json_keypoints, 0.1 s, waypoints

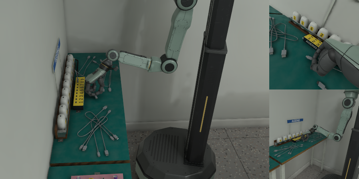R 534 224 11, -9 25 -96, 86 51 5, 0, tips 22 47 129, 25 65 131, 8 52 88, -13 48 78. Base. Camera 97 1732 1114, 11 -82 -56, -99 -16 4
{"arm": {"points": [544.5, 194.8, 126.4, 525.0, 219.3, 10.2, 542.2, 229.4, 11.1], "thumb": [22.2, 47.5, 128.6], "index": [24.8, 65.1, 130.8], "middle": [8.0, 52.3, 87.8], "ring": [-13.5, 48.3, 78.0]}, "base": [0.0, 0.0, 0.000]}

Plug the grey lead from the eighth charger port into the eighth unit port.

{"arm": {"points": [546.3, 190.7, 137.0, 526.5, 215.2, 20.7, 543.8, 225.4, 21.7], "thumb": [23.2, 51.5, 126.1], "index": [25.8, 60.1, 128.3], "middle": [8.0, 52.2, 83.9], "ring": [-13.5, 48.3, 74.1]}, "base": [0.0, 0.0, 0.001]}
